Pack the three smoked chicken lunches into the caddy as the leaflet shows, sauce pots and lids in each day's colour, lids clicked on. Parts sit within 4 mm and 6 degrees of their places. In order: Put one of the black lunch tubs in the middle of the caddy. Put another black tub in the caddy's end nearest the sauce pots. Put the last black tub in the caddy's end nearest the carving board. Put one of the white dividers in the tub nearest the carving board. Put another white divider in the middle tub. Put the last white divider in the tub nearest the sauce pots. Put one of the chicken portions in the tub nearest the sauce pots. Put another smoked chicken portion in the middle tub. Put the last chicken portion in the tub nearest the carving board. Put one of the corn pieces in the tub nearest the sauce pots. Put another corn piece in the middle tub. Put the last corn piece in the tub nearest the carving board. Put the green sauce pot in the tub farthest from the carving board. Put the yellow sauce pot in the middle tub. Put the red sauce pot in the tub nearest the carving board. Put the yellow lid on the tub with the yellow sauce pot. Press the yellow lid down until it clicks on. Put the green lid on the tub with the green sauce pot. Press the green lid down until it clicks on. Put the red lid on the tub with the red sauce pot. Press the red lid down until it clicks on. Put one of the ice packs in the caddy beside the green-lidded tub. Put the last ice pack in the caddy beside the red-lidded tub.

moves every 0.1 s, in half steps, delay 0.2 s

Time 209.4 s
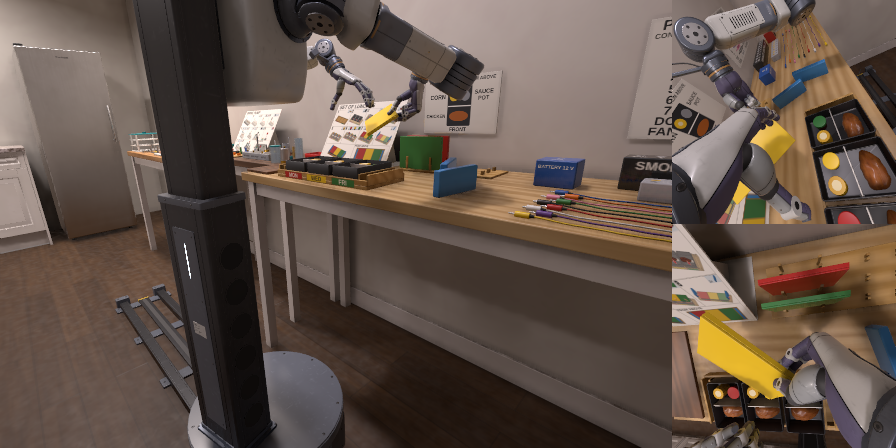C517 R549499565414548518551584520000t516539623i524552625m506551625r490543556l478542551e575476472 L515490568499600491413504549096t515524616i521382617m504382618r488382614l472385595e416461588

R406546454490536556500
R407544456490534553500e473564423 L499500498
R425536464491526542500
R444526474495518531500
R471512488497510518500
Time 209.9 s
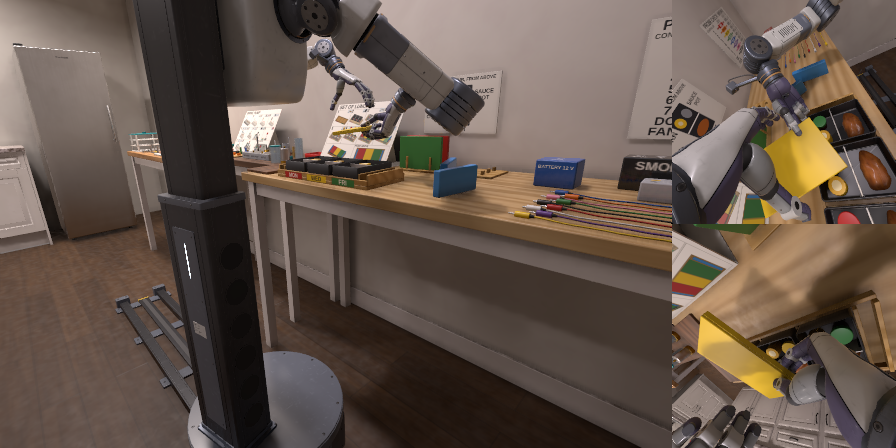C517 R524509555411508544510599502000t516539623i524552625m506550625r490543556l478542551e570495453 L515490568499600491413504549096t515524616i521382617m504382618r488382614l472385595e416461588

hold
R500500500500500500500
hold
hold
L501524502498500501500
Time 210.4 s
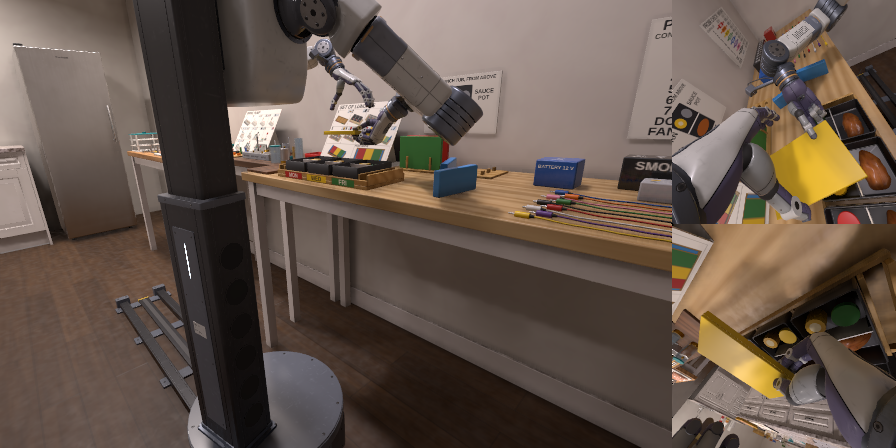C517 R519511553413500550500600500000t516539623i524552625m506550625r490543556l478542551e567499447 L515490568499600491413504549096t515524616i521382617m504382618r488382614l472385595e416461588

L503550503495500504500
L501570504494498505500
Rt506544470 L501570504494498502500
L500562500496498501500e498524494
R500500500 L499550498497500503500
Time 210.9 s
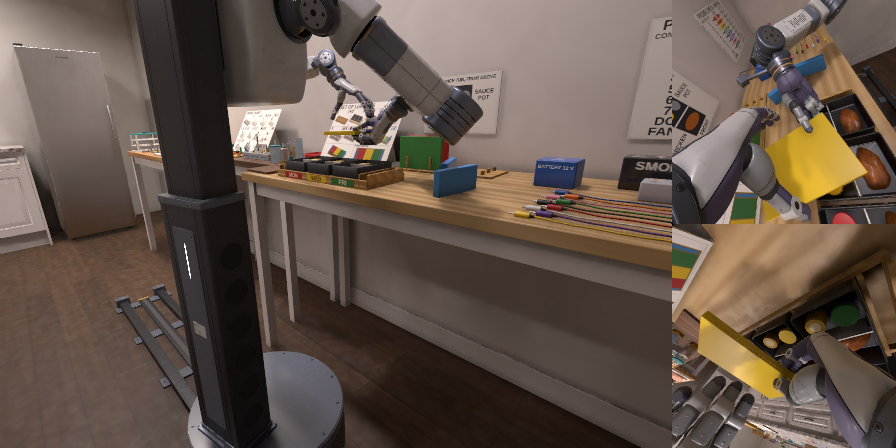C517 R519511553413500549500600500000t516539623i524552625m506550625r490543556l478542551e567499447 L515501569496599488413503548096t515524616i521382617m504382618r488382614l472385595e417465588

L499540498498500501500
L499534496
L500520497
hold
hold
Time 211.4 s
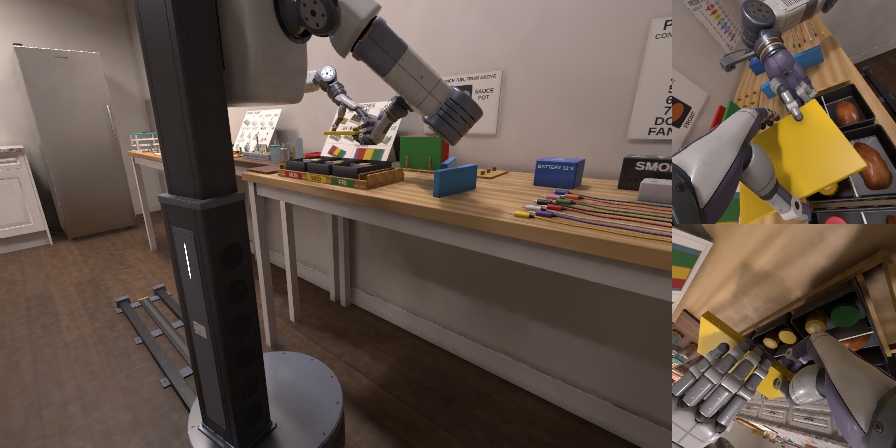C517 R519511553413500549500600500000t516539623i524552625m506551625r490543556l478542551e567500447 L515512568496599485412503548096t515524616i521382617m504382618r488382614l472385595e416471586

Lt500498502i500506504m500505504r500504503l500505504
Lt500496503m500505503
Lt500496503i500507504m500505503r500504503l500505504
Li500501500m500506503r499505503l500508505
Lt500501499r499505503
Lt500499500i500504502m500500499r500507504l500503502
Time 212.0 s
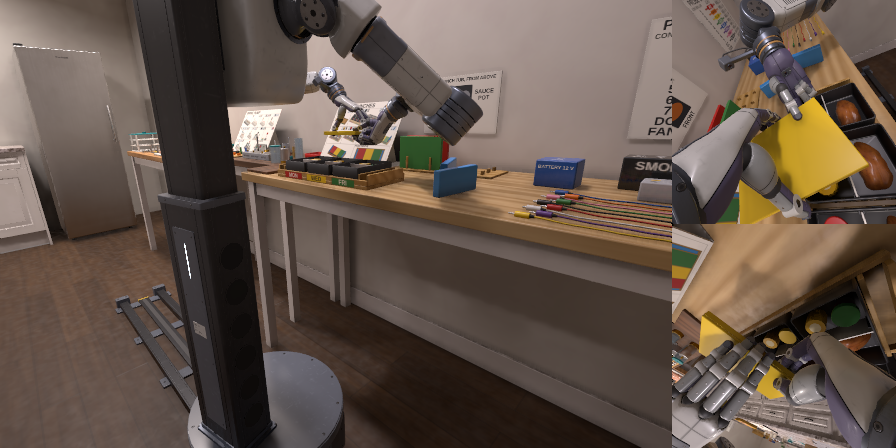C517 R519511553413500549500600500000t516539623i524552625m506550625r490543556l478542551e567500447 L515512568496599486412503548096t515522618i521386620m504387621r488385617l472391599e416471586

Lt500494502i500507503m500500499r500503501
Lt499489504i500508503m500501499r500501500
Lt499488504i500508503m500503501r500502501
Rt505544471 Lt499491503r501502501
Li500510504m500504501r501504501
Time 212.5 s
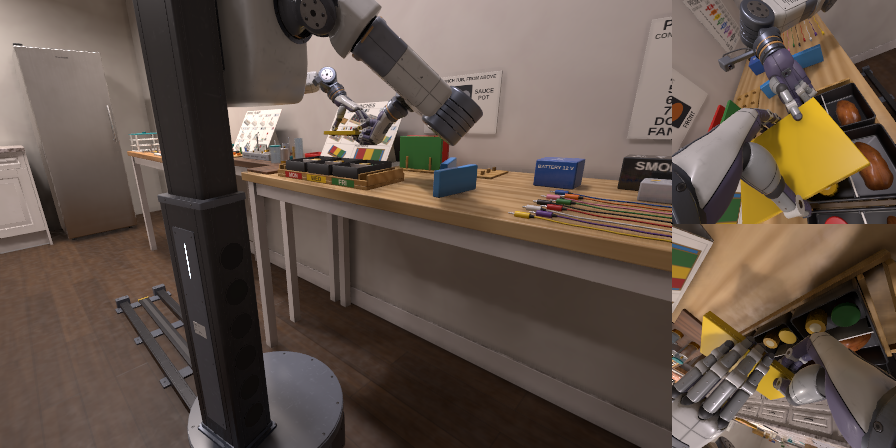C517 R519511553413500549500600500000t516539623i524552625m506550625r490543556l478542551e567500447 L515512568496599486412503548096t515520619i521387620m504388622r487389620l472396602e416471586

Lt499494502m500505501r501506502
Lr500505501
Rt503535481i496483491m498481488
Rt500513496i498494498m499493497
Rt500499500i501501500m500501500 Lt499492502r500502501
Rt501497500i501503500m500503500
Rt500496499i501505499m500505499
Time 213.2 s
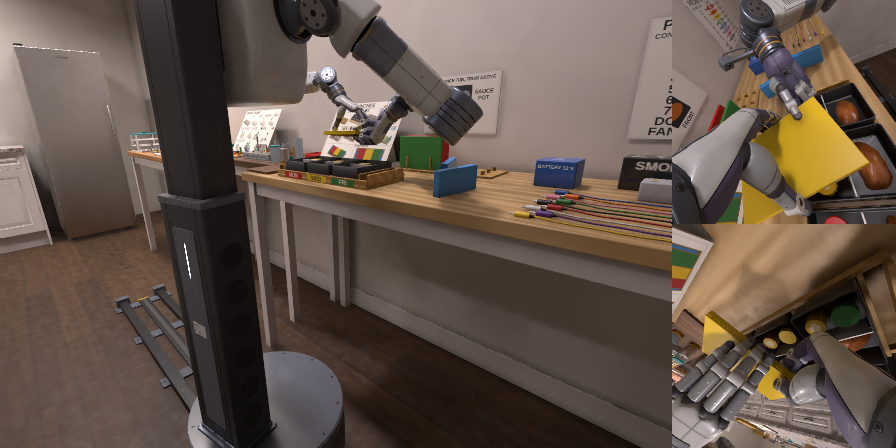C517 R519511553413500549500600500000t515538624i522553625m506551625r490543556l478542551e567500447 L515512568496599485413503548096t515520619i521387620m504388622r488389619l472396602e416471586

Rt500486500i501515500m500518500r500498504l500499504
Rt499488500i501517500m500520499r500499504l500499503
Rt499493501i500510501m500513500r500498507l501498505 Lr501504501
Ri500502500m500502500l500500503
Rr500500503l500500503
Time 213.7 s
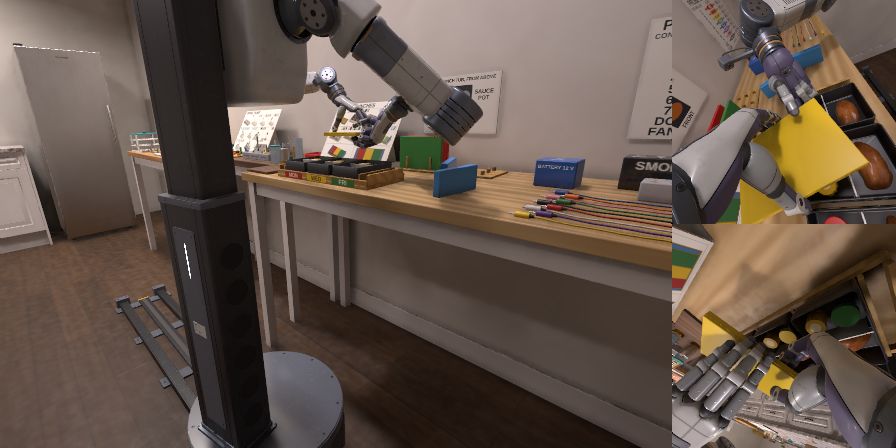C517 R519511553413500549500600500029t515525624i524569625m506570625r490542559l478540554e567500447 L515512568496599485412503548096t515519619i521386620m504388622r487388619l472396602e416471586

Ri500499500r500500502l500500503 Lt498494501r500503501
Rr500500502l501500502
hold
Rr500500502l501500501
hold
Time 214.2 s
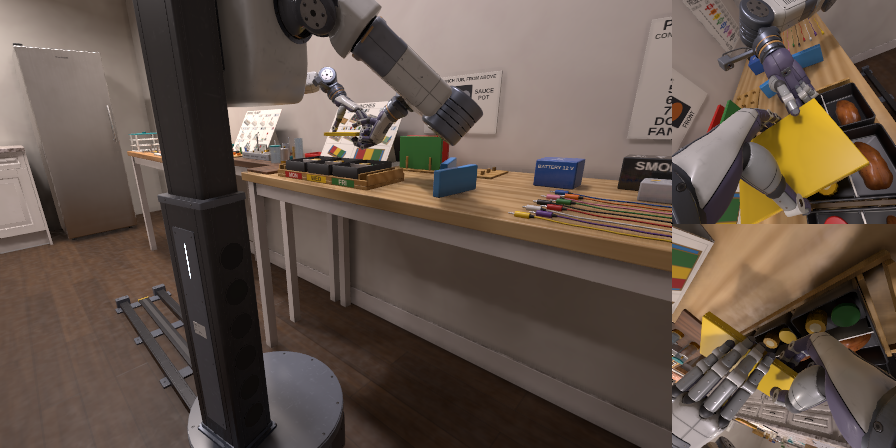C517 R519511553413500549500600500029t515525625i524569625m506569625r490541565l479540558e567500447 L515512568496599486412503548096t516519619i521387620m504388622r488388619l472396602e416471586

R506500498t500503500i500497500m500496500l500499501
R528500489t501511498i499496499m500496499r500500499l500499500
R557500483500498497500t500503500i500497500m500497500r500499500l500499500 L497502497500502500500
R573498490503490485500t501512497i499495499m500495499r500500499l500500499 L482512482502510499500t497494501m501505501
R574496503507478468500t502520492i499489497m500490496r500500497l501500497 L463528463503520497500
R570492517511470454500t500496501i500501501m500501501r499500500l500500501 L444546448507534496500
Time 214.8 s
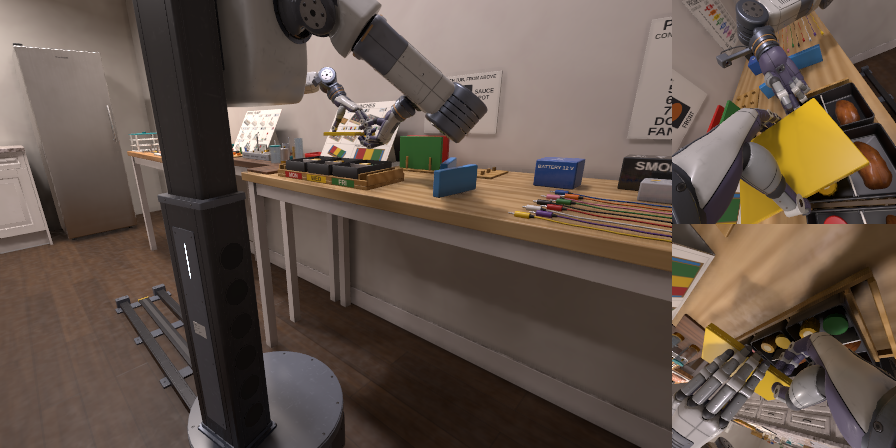C517 R527511551413502548502600500019t515532624i523565625m506565625r490540566l479539559e568498445 L514513568496599486413503549096t515519619i521387620m504388622r488388619l472396602e416471586

R566492525510466447500r500500501 L436554441508540493500
R566492531508464445500l500500502 L447552451505528496500
R569492531510464444500 L466542466502512499500e476512494
R569492531510464444500 L485524486
R567492532509466443500 L496508495
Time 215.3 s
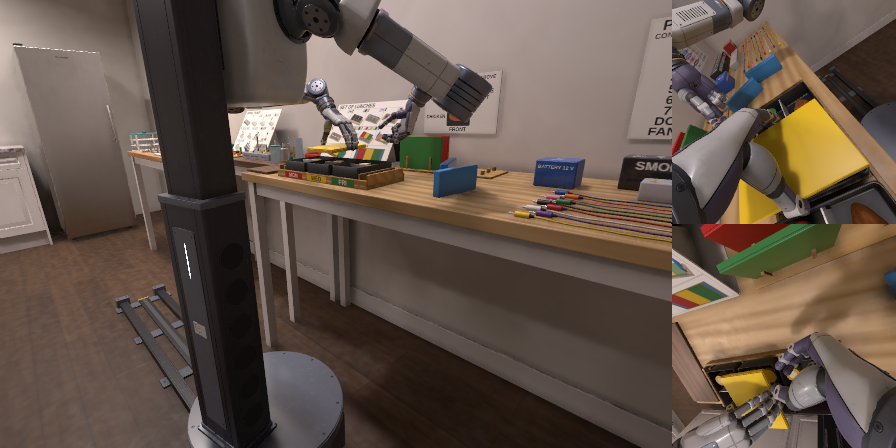C517 R545511555410537524541590515021t515529624i523565626m506565625r490540566l479539560e574488456 L501524555497600492428503569096t515519619i522387621m504388622r488388619l472396602e407477584

R567492532509466443500 L500502500498500501500
R564494532509466443500
R564494532510466441500
R563494530510468441500
R564496529510468441500 Lt499494502i499509503
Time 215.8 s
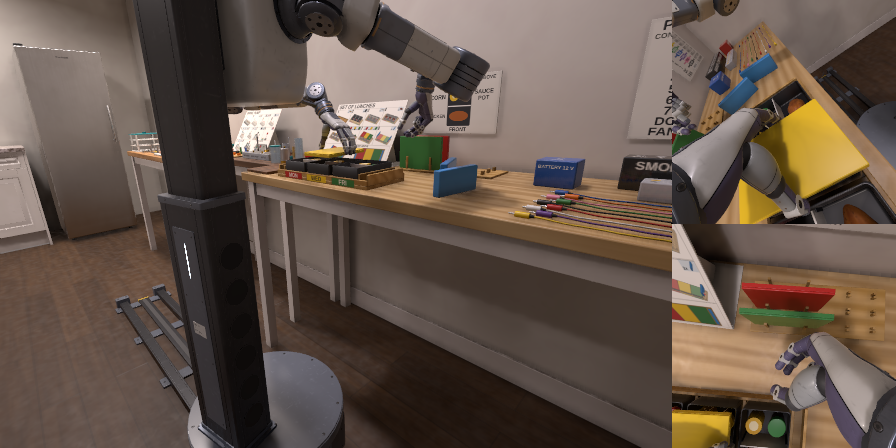C517 R563510562435576503571559539022t515529625i523565626m506565625r490540566l479539560e577477467 L500526554496600491429503570096t515519619i522387621m504388622r488388619l472396602e406478584

R563496530510468441500
R562498529509468443500
R556500526508470445500
R547500521508476454500e506486498
R532500512507484468500
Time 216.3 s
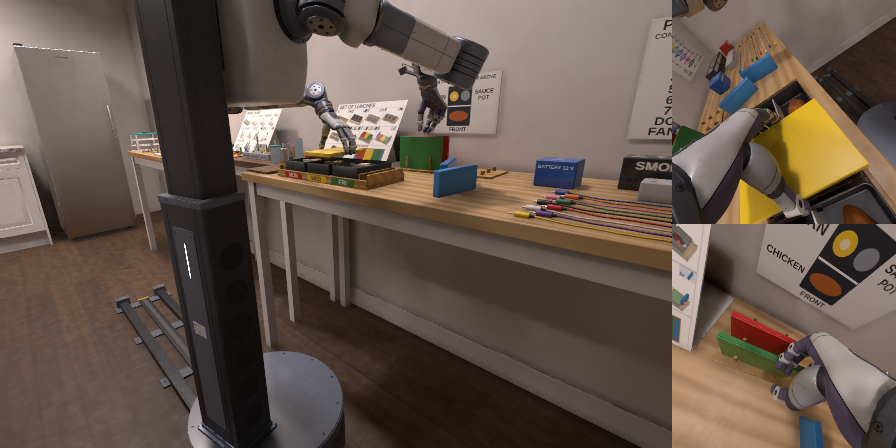C517 R582510569480598497575517564022t515529625i523565626m506565625r490540566l479539560e577471472 L500526554496600491429503570096t515519619i521387620m504388622r488388619l472396602e406478584

R516500507504492483500
hold
hold
R498500501500500500500
R500500500 L500500500
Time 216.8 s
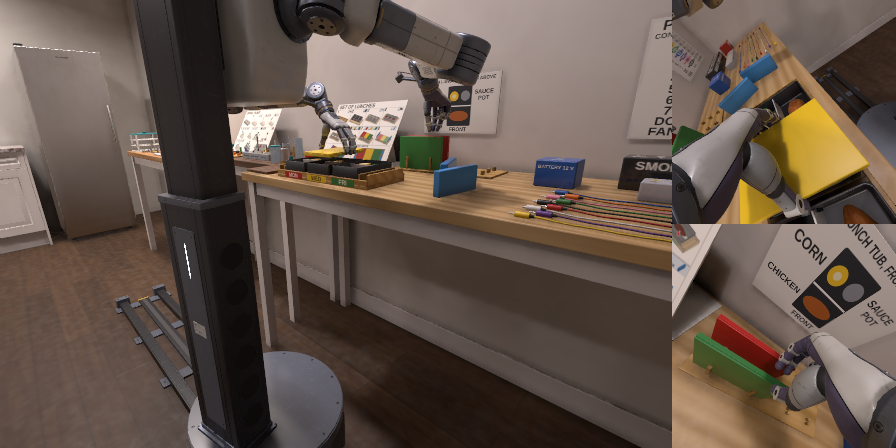C517 R588510572500600500569500572022t515529625i523565626m506565625r490540566l479539560e578469471 L500526554496600491429503570096t515519619i521387620m504388622r488388619l472396602e406477584

L502510499500502500500
L503520500499504498500
L503522500499504498500
L501518502
L500516500
